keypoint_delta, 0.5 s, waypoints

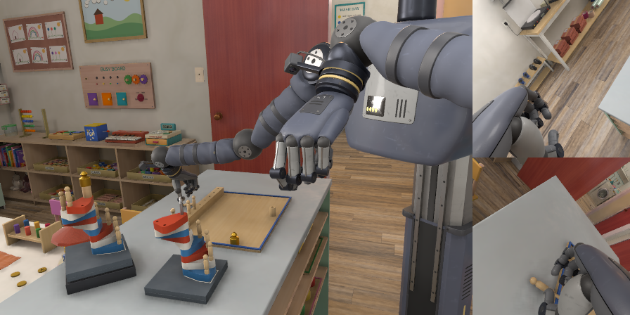R -212 511 1308, 16 99 -6, 36 0 93, 12, tips 17 28 106, 18 66 108, 6 44 74, -10 40 66, -21 39 60. L 83 187 496, 0 100 0, 74 0 67, 9, tips 18 -30 106, 18 -64 107, 7 -44 74, -10 -40 66, -22 -39 59. Base. Camera 541, -1 26 96, 100 5 0

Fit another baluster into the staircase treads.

R499532501503499503500499495t500500500i500499500m500500500l500500500 L500500500503500503497500497t500500500i500500500m500500500r500500500l500499500 B500500500
